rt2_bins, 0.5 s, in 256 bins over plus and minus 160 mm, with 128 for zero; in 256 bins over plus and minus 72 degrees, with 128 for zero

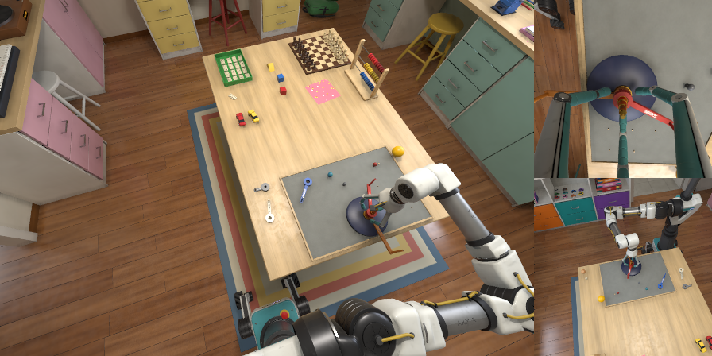R 365 -499 69, 1 -2 -100, 90 -44 2, 54, tips 0 -33 200, 29 16 200, -29 17 200. Base. Camera 261 -29 926, 40 -12 -91, -31 -95 -1

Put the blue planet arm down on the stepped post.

0 152 147 149 128 128 111 177 128 128 128 128 128 128 128 128 128 128 128 128
